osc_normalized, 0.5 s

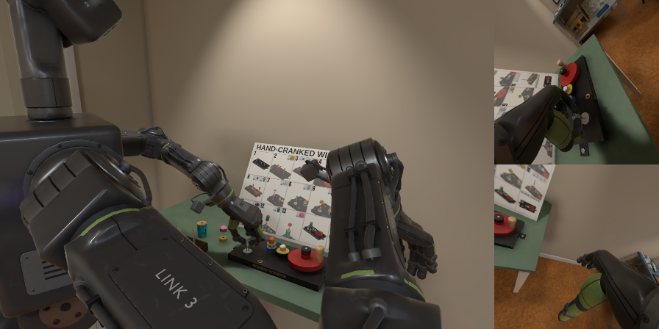R 433 -332 967, -1 0 -100, 100 1 -1, 96, tips 15 -12 123, 21 106 124, 4 106 125, -13 107 122, -28 104 102. L 433 68 843, 17 13 -98, -63 77 -1, 1, tips 17 -34 107, 19 -56 108, 7 -44 67, -10 -41 60, -21 -40 54. Base. Camera 17 -589 1264, 52 82 -24, 85 -53 -1

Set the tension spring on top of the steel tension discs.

[0.000, 0.000, 0.000, 0.000, 0.000, 0.000, -1.00, 0.000, 0.000, 0.000, 0.000, 0.000, 0.000, 0.000, 0.000, 0.000, 0.000, 0.000, 0.000, 0.000, 0.000, 0.000, -0.003, 0.001, -0.070, 0.000, 0.000, 0.000, 1.00, 0.000, 0.000, 0.000, 0.000, 0.000, 0.000, 0.000, 0.000, 0.000, 0.000, 0.000, 0.000, 0.000, 0.000, 0.000, 0.000, 0.000, 0.000]
